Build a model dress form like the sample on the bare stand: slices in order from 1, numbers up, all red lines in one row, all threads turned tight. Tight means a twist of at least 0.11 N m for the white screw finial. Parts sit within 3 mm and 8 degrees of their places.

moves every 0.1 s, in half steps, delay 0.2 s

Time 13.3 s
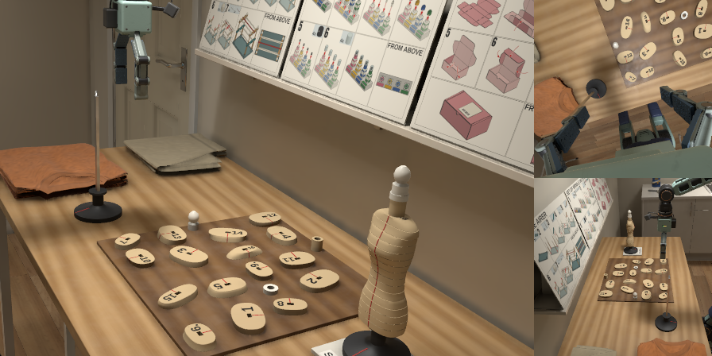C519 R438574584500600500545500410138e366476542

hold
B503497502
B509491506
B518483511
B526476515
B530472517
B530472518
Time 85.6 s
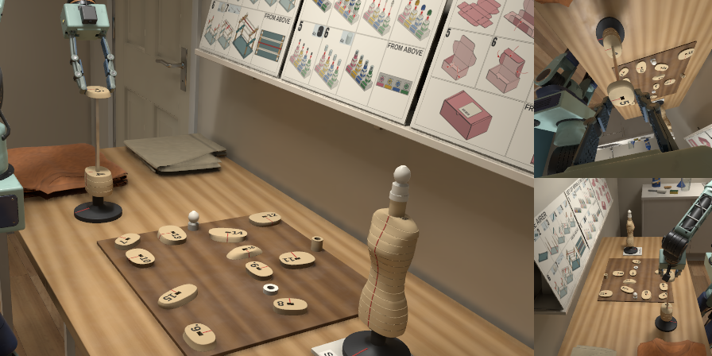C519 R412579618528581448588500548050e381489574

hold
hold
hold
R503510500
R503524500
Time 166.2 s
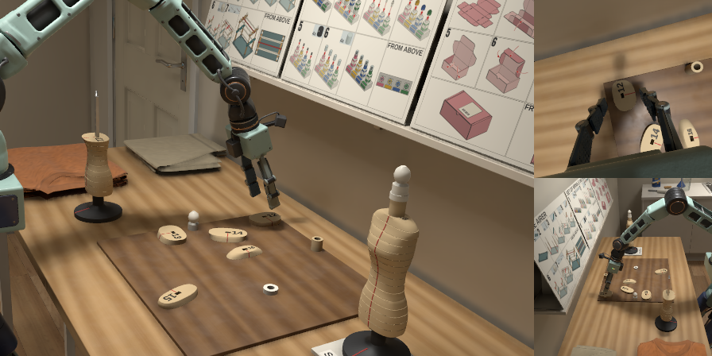C519 R510638614528594519554501416071e429513579

hold
R503506503499500498500
R507514505
R507532505
R505546503
R503546500
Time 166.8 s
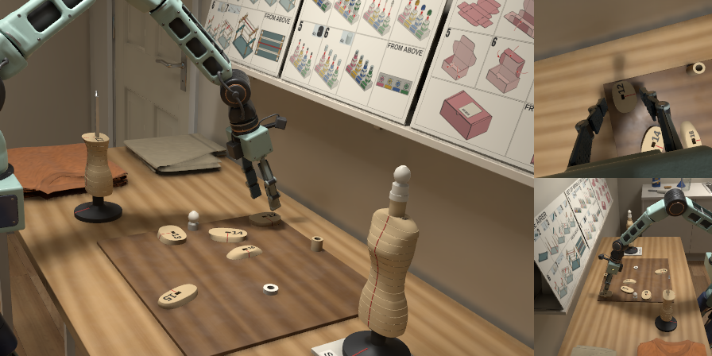C519 R511640615529594519555500416071e430515580

R500534500
R500518500
R500508500
R500504500
hold
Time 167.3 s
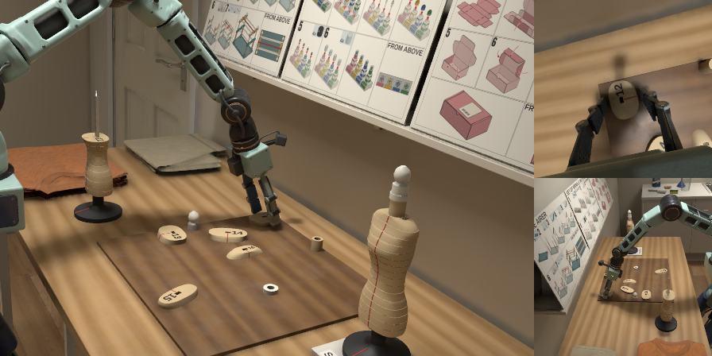C519 R512649615529594519555500416071e434520581

hold
R500500500500500500480
hold
hold
hold
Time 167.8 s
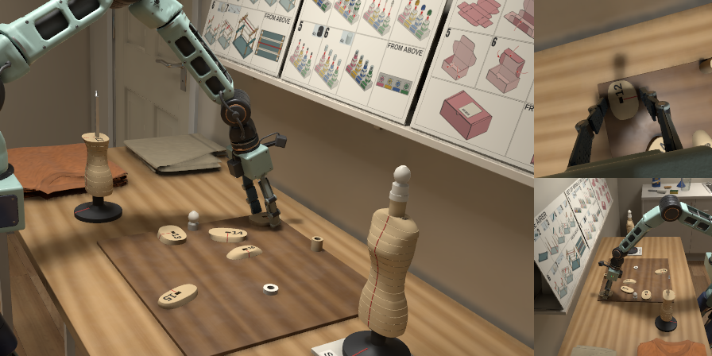C519 R512649615529594519555500416068e434520581

hold
hold
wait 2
R500492500
R498480501498500501500e482492510
R491454502495504504500
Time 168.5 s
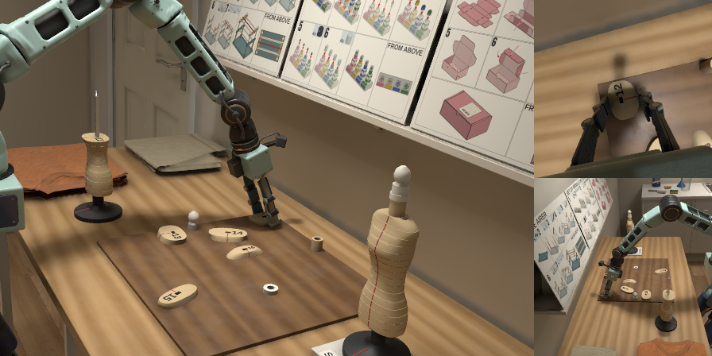C519 R512649615529594519555500416056e434520581

R483428504494510508500
R471408506490518513500
R459404507490524519500
R451402509490530519500
R444402507491532520500
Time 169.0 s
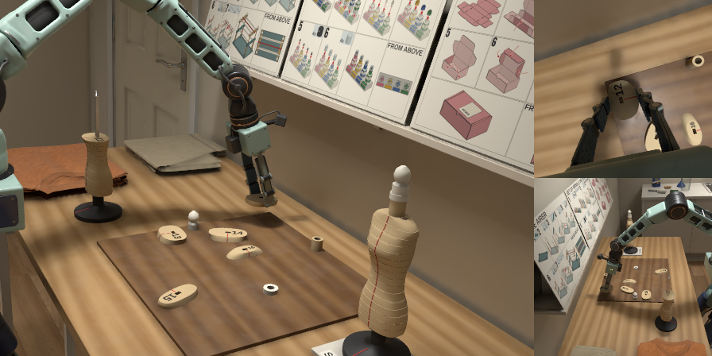C519 R507632616523597512546500411056e421513586

R435404506491536520500
R430406506494538518500
R427412505497540515500e449468495
R423414504497542513500
R420418503498544510500
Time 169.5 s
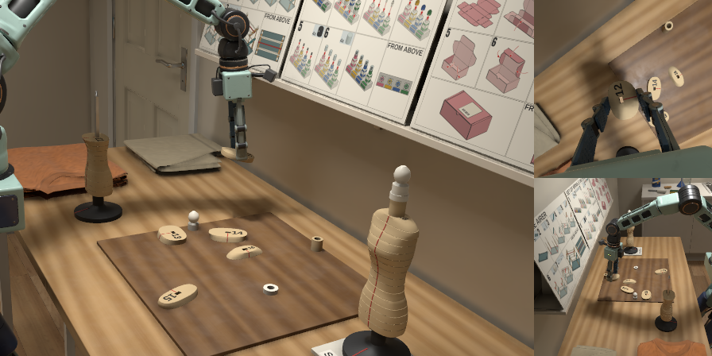C519 R490606618508600501515500401056e407504585

R418422500498544504500
R415424500498544501500
R412430500499544498500
R411438498496546495500e421468466
R412444497494544492500e421478469
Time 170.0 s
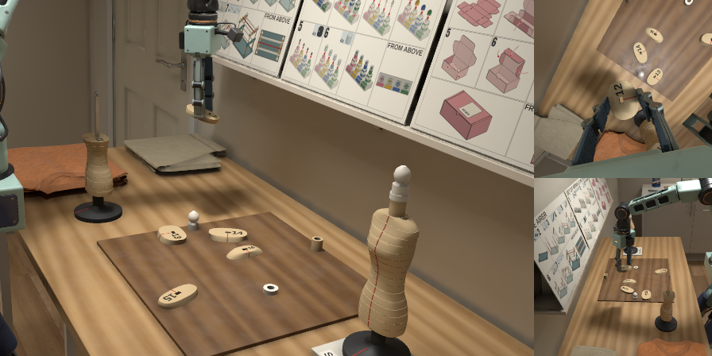C519 R468584619505600499475500403056e388492578

R412452497492544491500e422484471
R411458495490544488500
R407466493487542487500
R402474494486542486500
R397488494483542485500
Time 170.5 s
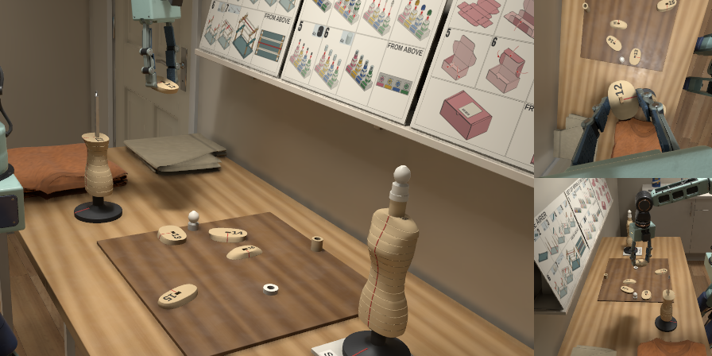C519 R444570619513599490438500422056e366487569

R398502493481538487500
R408516495485532491500
R424526495489522493500e448528512
R448528496493512498500e461522509
R467524498497506500500
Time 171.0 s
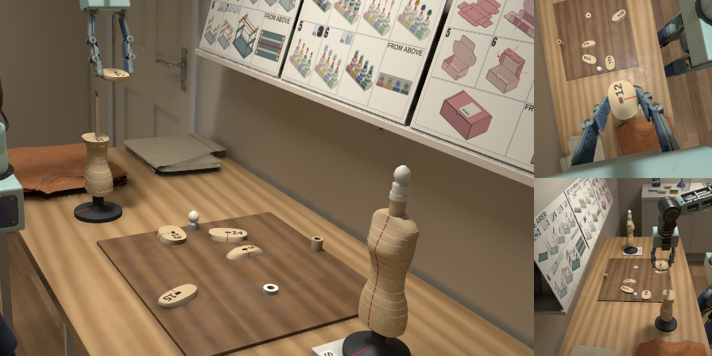C519 R418570617518594472415500447056e348493570

R483516498
R492508499
hold
hold
hold
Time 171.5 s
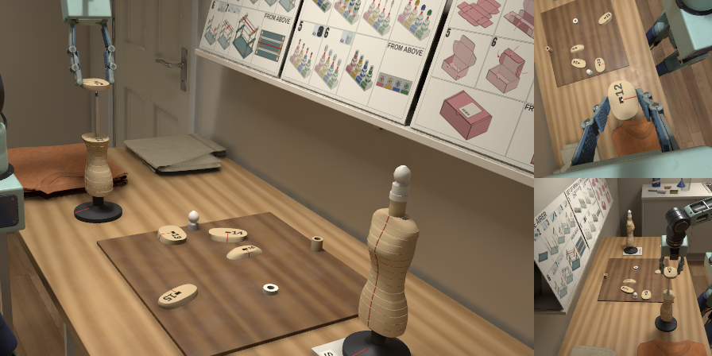C519 R411574617518594470413500450056e344495571

hold
R500504500
R500510500
R500512500
R500510500
R500510500
R500510500
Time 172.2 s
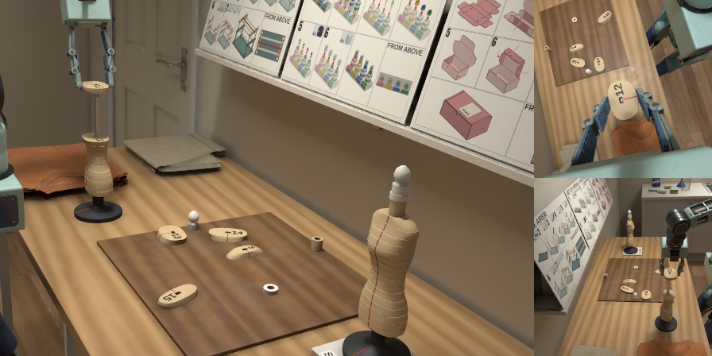C519 R411576617518594469413500450056e344496571

R501510502
R500510500
R500510500
R500510500
hold
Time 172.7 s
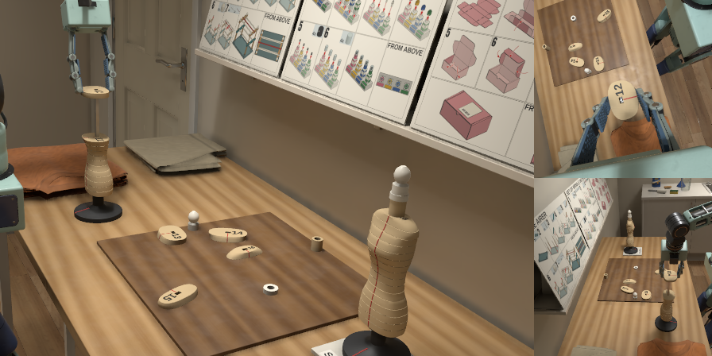C519 R411579617518594470413500450056e344496572

hold
hold
R500510500
R500524500
R500548500
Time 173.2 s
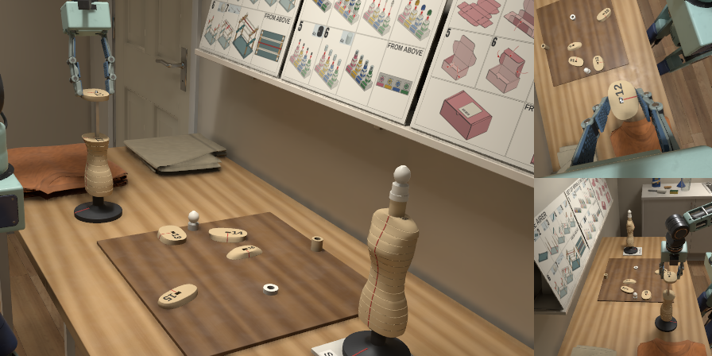C519 R411580617518594470413500450056e344497573

R500570500
R500576500
R500568500
R500552500
R498536501
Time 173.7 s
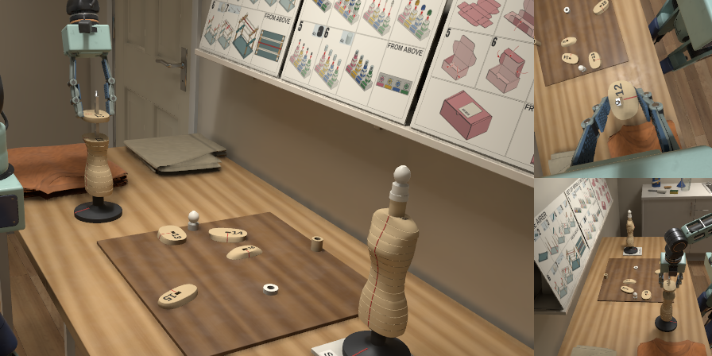C519 R412596617517593469413500450056e342502579

R500518500
R500508500
hold
hold
R500500500500498500515
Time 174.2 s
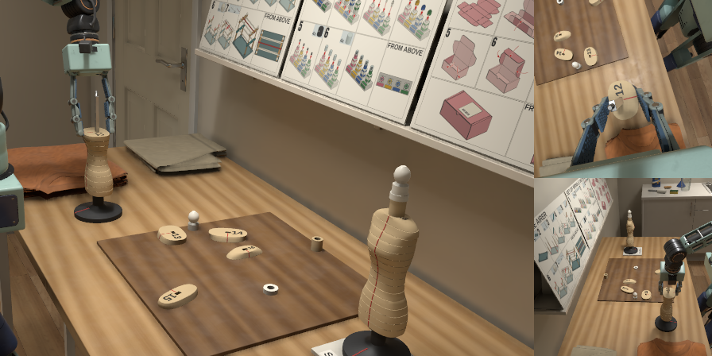C519 R411603617518594470413500450056e342504580

hold
hold
hold
hold
hold
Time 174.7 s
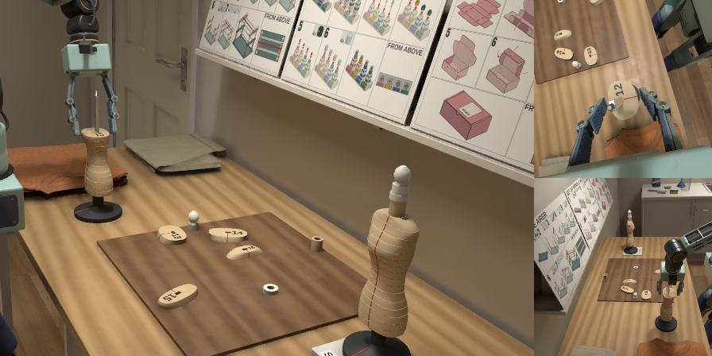C519 R411603617518594470414500449072e342504580

R500496500
R502490499
R507480489500498500500
R518474478498494501500
R541482456498488501500
R564498440500480500503e521470475
R577516437504470502500e537464475
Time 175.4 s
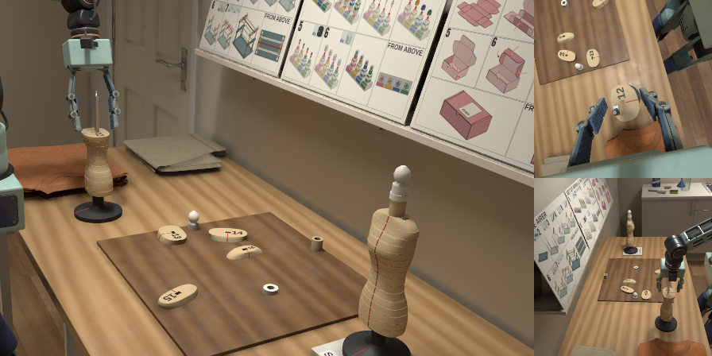C519 R414599613518594470416499446072e344499576

R585526446508464506510e558460479
R588534456510458510500
R584538470509456511507
R574538480509454511500
R566536490510454512505
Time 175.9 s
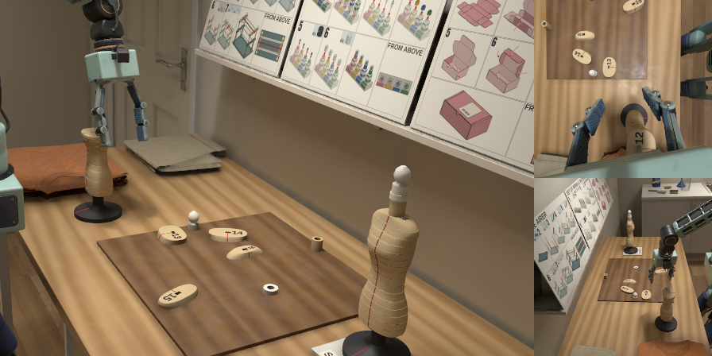C519 R436605598520596482437499422083e362489571

R559534496509456514500
R551534499506458513500
R547536503506456513500
R542536501506452513500
R537538498503450513500
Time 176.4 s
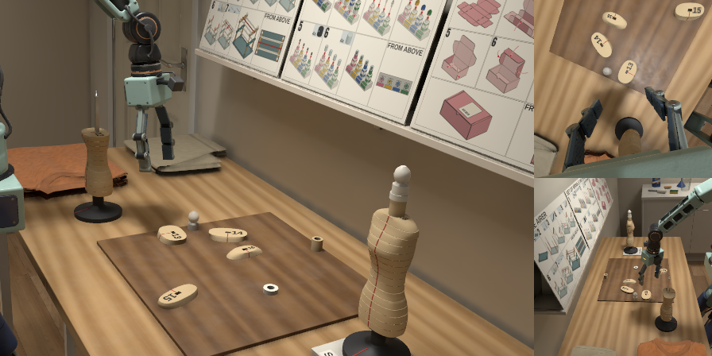C519 R453615596511599496475499403092e387488572

R533544496500446513503
R527550488500444510500
R518552478501446507500
R506550469501454504500
R498548463500466500500
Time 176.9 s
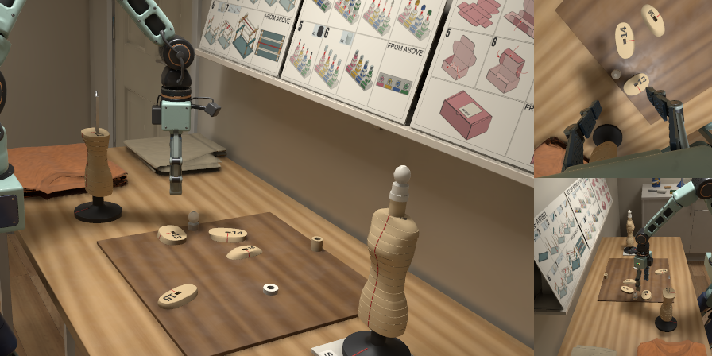C519 R462628594500600500524500403095e406494574

R495538465502478499500
R493526472502490499500
R495514484500496500500
R498508491
hold
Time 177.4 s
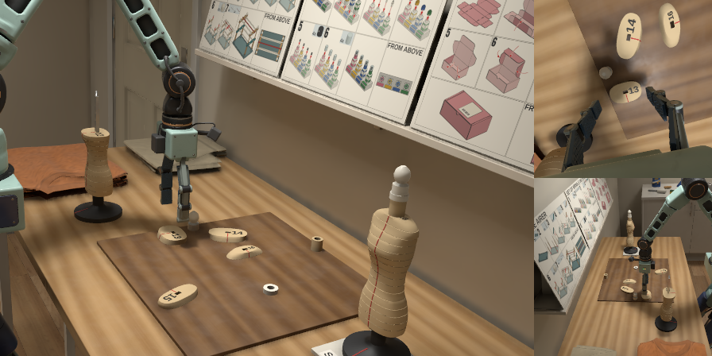C519 R461638586499600500546500411095e413496572

hold
hold
R500506500
R500516500499500498500
R500534500e512520518
R498546501e522526521
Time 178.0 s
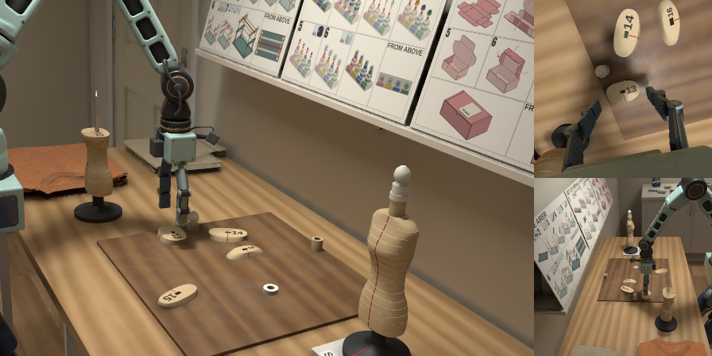C519 R461640585499600500546500411095e414497573

R500544500e525526515
R500532500e522518508
R500518500e513510503
R500510500502500499500e506506501
hold
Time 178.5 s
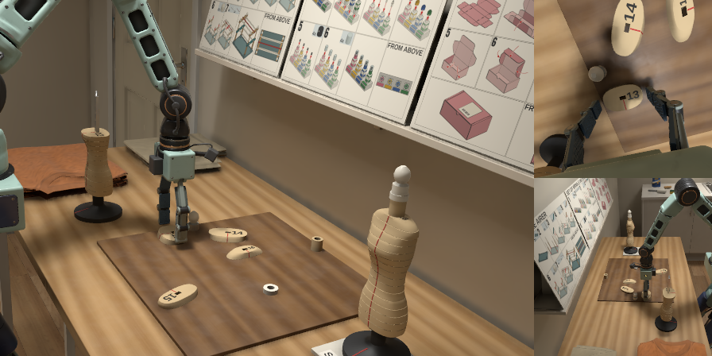C519 R461650585500600499547499411095e420503576

hold
hold
R500500500500500500479
hold
hold
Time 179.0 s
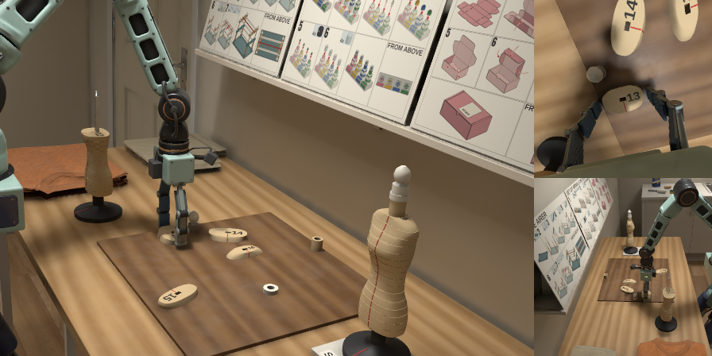C519 R461651585500600500547500411094e420503576

hold
hold
hold
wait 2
R500492500
R500480500
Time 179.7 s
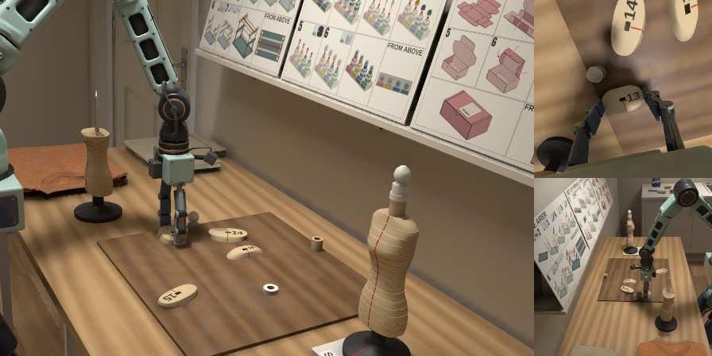C519 R461651585500600500547500411079e420503576

R497454503
R491428505500498500500
R485404510
R479394515500496500500
R474390519
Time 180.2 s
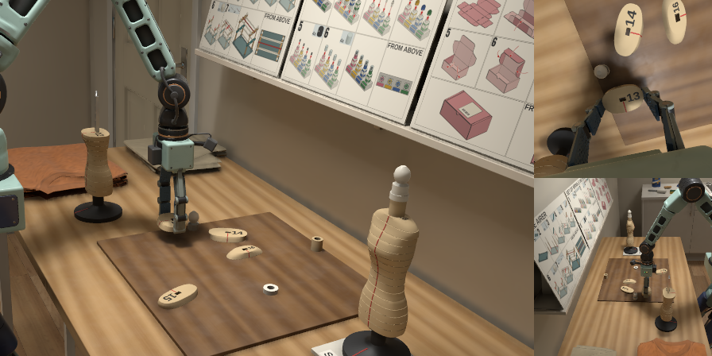C519 R459638586501600500547500412079e409493571

R470392520498496501500
R465394523500494500500
R461396524499494498500
R456396525499496498500
R452398529502496499500
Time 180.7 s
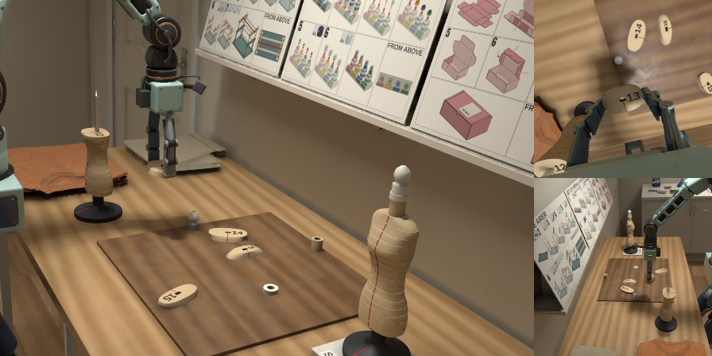C519 R451608592502600501551500414079e391480554

R446402531502496499500
R440406534500496500500
R432414537
R425426541
R420448545498504501500
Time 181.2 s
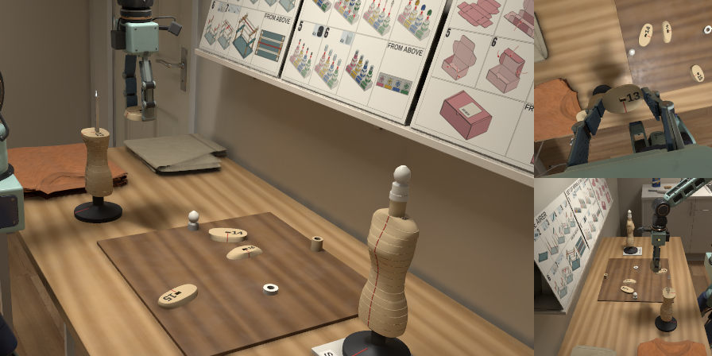C519 R437581600504600502554500416079e384475534

R421472546498508504500
R433496544497506505500
R446514539497504505500
R463520528498504504500
R475518520
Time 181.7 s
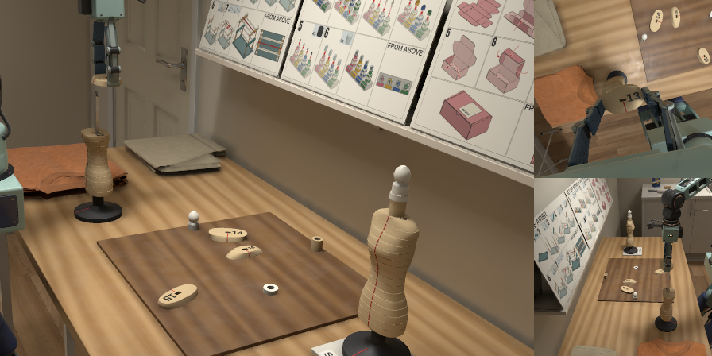C519 R417572612502600500551499414079e382475536

R486512511
R494506505501500502500
R498502501
hold
hold
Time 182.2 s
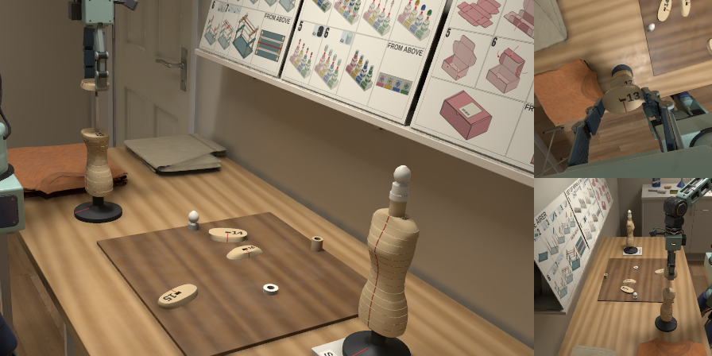C519 R412576616500600500549500413079e382476539

R498504501
R498508501
R498510501502498499500
R500510500
R499510498
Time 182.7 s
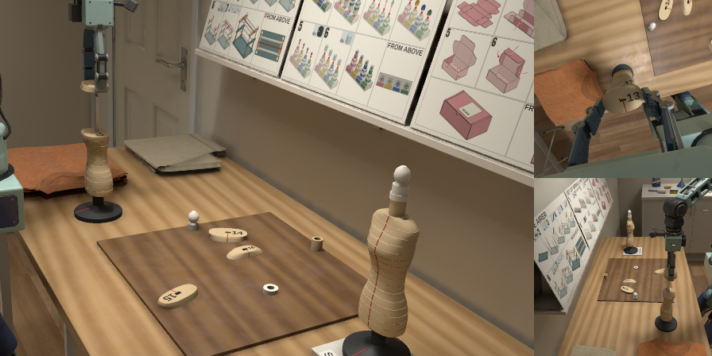C519 R412577616500600500550500413079e382476539

R500510500
R500510500
R500512500
R500512500
R500510500
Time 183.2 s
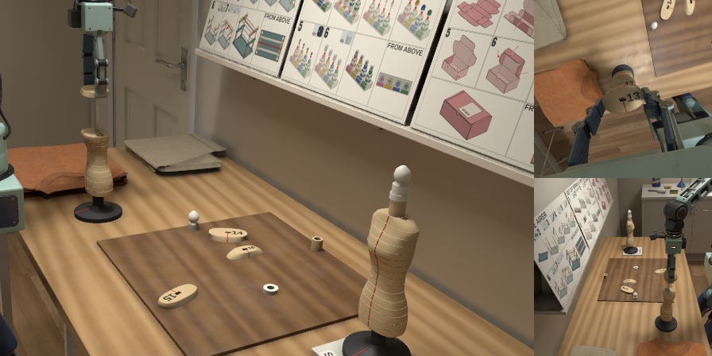C519 R412580616501600500550500413079e382476540

R500508500
hold
hold
hold
R500506500
R500518500
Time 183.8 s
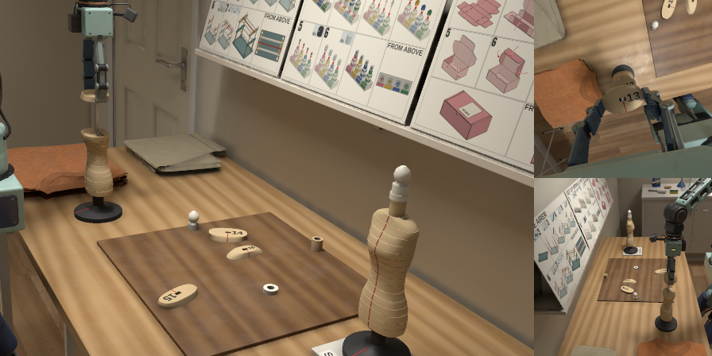C519 R412582616501600500550500413079e382476541

R500542500
R500560500e491508536
R500566500
R500558500
R500544500500500500500
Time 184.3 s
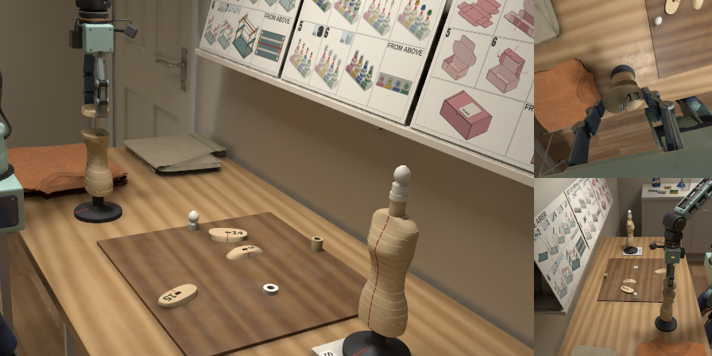C519 R412594616500600500550500413079e380478548

R500528500
R500516500
R500508500
hold
hold
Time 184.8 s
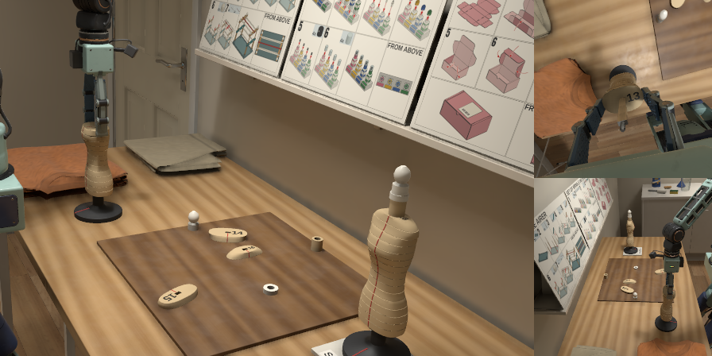C519 R412602616500600500550500413079e380479553

hold
R500500500500500500516
hold
hold
hold
hold
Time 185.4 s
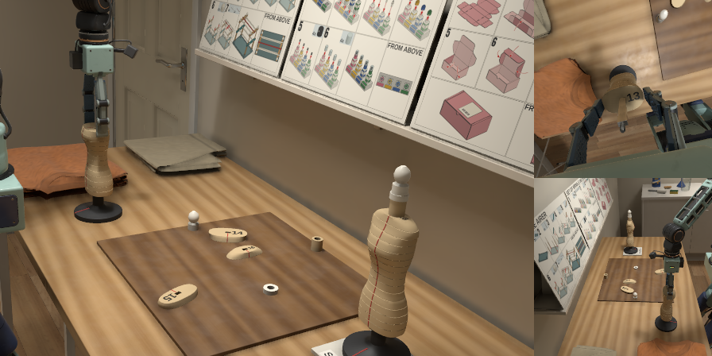C519 R412602616500600500550500413095e380479553

hold
R500492500
R502480499
R507452499
R517426502500498500500
R535420502498494501500
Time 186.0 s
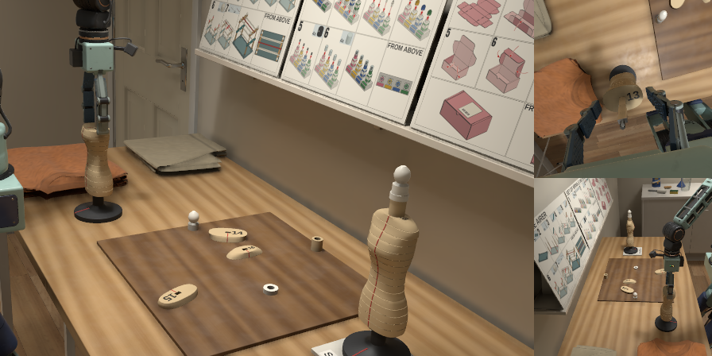C519 R412598616500600500550500413095e380478549

R555430504498490504500
R579452505497484505500
R595478502494480505500
R606506496494476505500
R609526491495472504500
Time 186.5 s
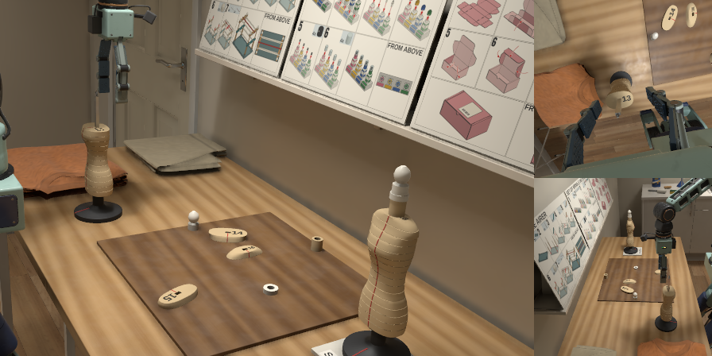C519 R427581617498600498558500419095e384479551

R608544484497468503500
R602556479498466501504
R592566474500462500500
R584574467502460499504
R576580461502460496500
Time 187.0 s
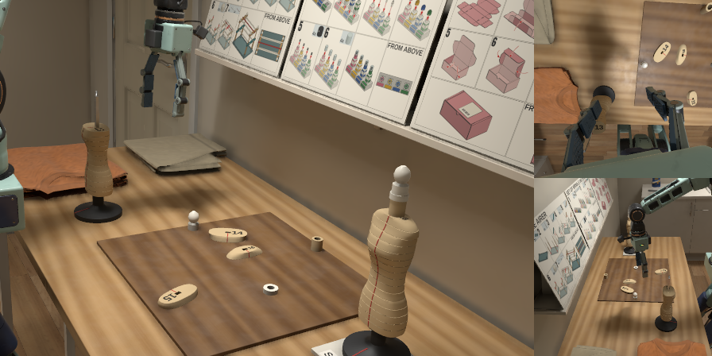C519 R456591612494600493579500439099e399487566

R570584456505460496500
R561584455505460496500e547526510
R561588455506460495500e553528508
R558590458507462496500e561532502
R556588462506468498500
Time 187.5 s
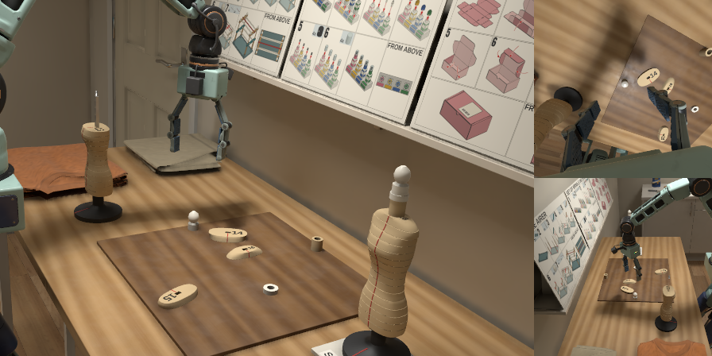C519 R475614601498600495596501474100e414495570

R552578468506474498500
R542566476506480498500
R533550481503488497500
R523534487502494499500
R511518494
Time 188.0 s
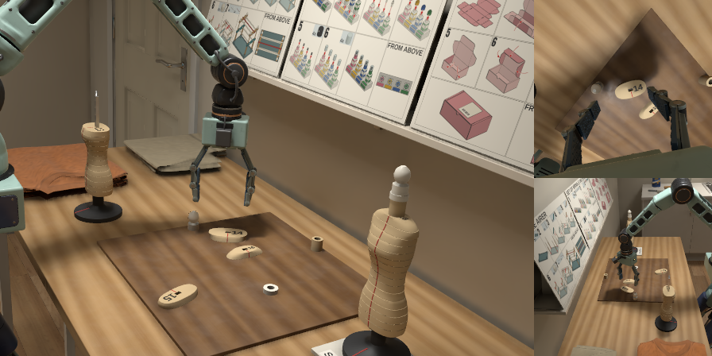C519 R489635591499600499600501499100e430505569

R505510496
hold
hold
hold
R500506500
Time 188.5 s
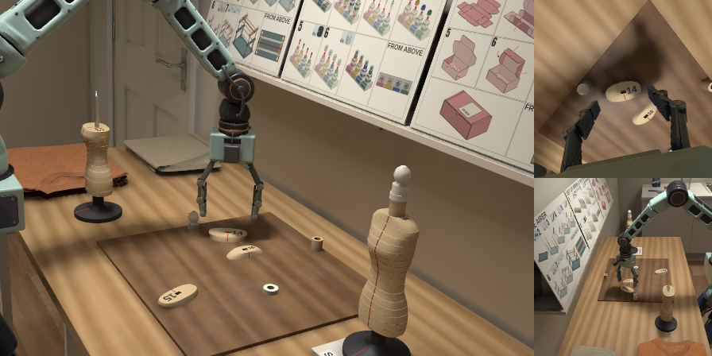C519 R491639590500600500600500501100e432507569

R502516499
R502534499
R500546500
R498544501
R501532502502500499500
